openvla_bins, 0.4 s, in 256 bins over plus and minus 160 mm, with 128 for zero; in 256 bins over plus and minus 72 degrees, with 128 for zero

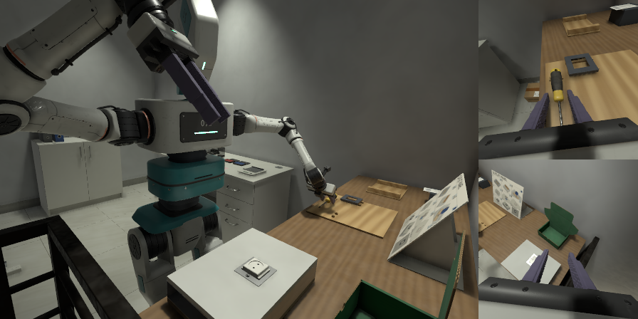R -39 -77 409, 59 81 4, -22 21 -95, 50. L 467 211 1258, 49 52 70, 73 19 -65, 46. Base. Camera 1296, 4 -97 -23

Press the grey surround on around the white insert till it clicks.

128 128 128 128 128 128 101 156 85 116 126 127 130 172 128 128 128
